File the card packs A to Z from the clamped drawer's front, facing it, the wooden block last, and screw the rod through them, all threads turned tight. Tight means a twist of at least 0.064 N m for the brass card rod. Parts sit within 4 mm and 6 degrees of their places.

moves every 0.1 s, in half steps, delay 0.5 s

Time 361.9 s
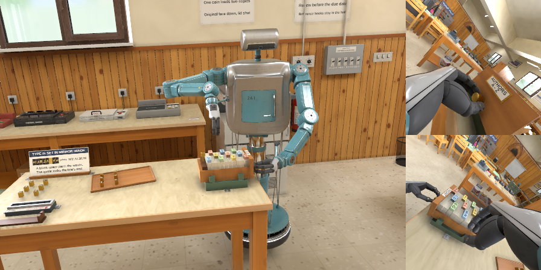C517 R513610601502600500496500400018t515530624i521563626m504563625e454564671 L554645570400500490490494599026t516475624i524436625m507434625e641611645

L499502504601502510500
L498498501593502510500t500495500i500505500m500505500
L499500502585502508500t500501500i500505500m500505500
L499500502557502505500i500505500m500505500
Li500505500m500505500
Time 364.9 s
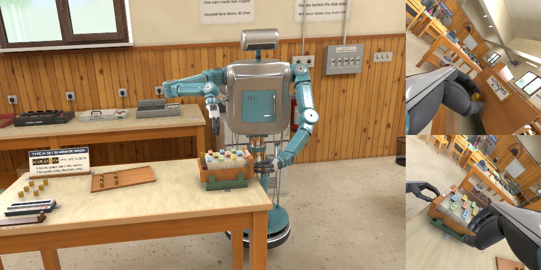C517 R513610601502600500496500400018t515530624i521563626m504563625e454564671 L554645570400500491491497600023t516474624i524437625m507436625e640610644

L502502501601502508500
L499500502597502509500
L498498501591502510500
L497500503573502507500
L499498504539502502500
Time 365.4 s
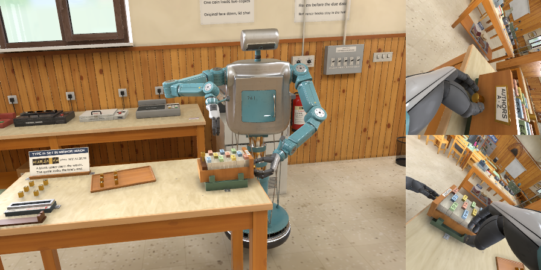C517 R513610601502600500496500400018t515530624i521563626m504563625e454564671 L554645570401499490493430571030t515475624i523431625m507431625e649606640

hold
L502500501500500500500
hold
Lt500499500i500501500m500502500
Lt500496500i500505500m500505500
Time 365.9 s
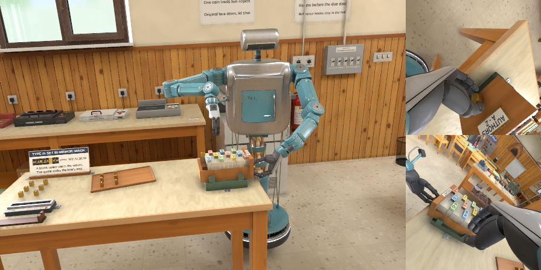C517 R513610601502600500496500400018t515530624i521563626m504563625e454564671 L554645570400499491501400497030t515475624i523431625m507431625e640597633

Lm500505500
Lt500496500i500505500m500505500
Lt500496500i500505500m500505500
Li500505500m500505500
Lt500501500i500505500m500505500
